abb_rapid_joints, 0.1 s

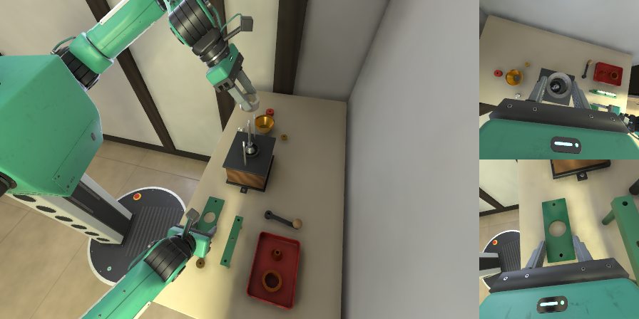R joints 83 59 -104 117 -85 36 -27, 519 -155 816, 15 63 -76, 97 -23 0, 55. L joints 117 31 -97 99 85 -76 -118, 658 82 1122, 53 -9 -84, -15 -99 1, 50. Torso joints 555. Base. Camera 688 -379 1474, -9 60 -80, 100 7 -6
T_ROB_R: MoveAbsJ [82.9,58.9,-103.8,116.8,-85.1,36.3,-27.1], vmax, fine, tool0;
T_ROB_R: g_MoveTo 55.1;
T_ROB_L: MoveAbsJ [117.0,30.5,-97.4,99.5,85.2,-76.0,-117.8], vmax, fine, tool0;
T_ROB_L: g_MoveTo 49.7;
Set_torso [555.1];
Set_base [0.0,0.0,0.0];

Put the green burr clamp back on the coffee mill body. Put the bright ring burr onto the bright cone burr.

T_ROB_R: MoveAbsJ [82.9,58.8,-103.9,116.8,-85.2,36.3,-27.0], vmax, fine, tool0;
T_ROB_R: g_MoveTo 45.3;
T_ROB_L: MoveAbsJ [113.6,32.6,-98.8,103.6,80.8,-70.9,-118.7], vmax, fine, tool0;
T_ROB_L: g_MoveTo 39.8;
